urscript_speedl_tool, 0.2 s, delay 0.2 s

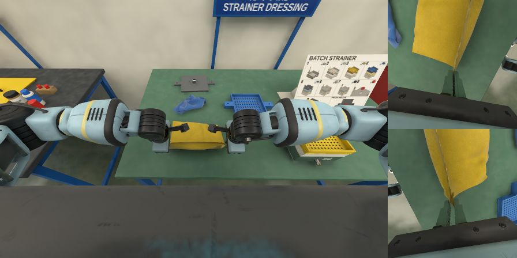R 143 482 269, -1 96 27, 0 -27 96, 11. L -112 481 271, 0 96 27, 1 27 -96, 2. Base. Head 0 54. Camera 572, 0 81 58, 100 0 0

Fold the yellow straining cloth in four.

speedl(in_tool([-0.005, -0.097, 0.045, 0.00, 0.00, 0.00]), a=5) # right
rq_move(239) # right
speedl(in_tool([0.000, 0.097, 0.047, 0.00, 0.00, 0.00]), a=5) # left
rq_move(255) # left
set_base([0.000, 0.000, 0.00])
set_head([0.00, 0.00])
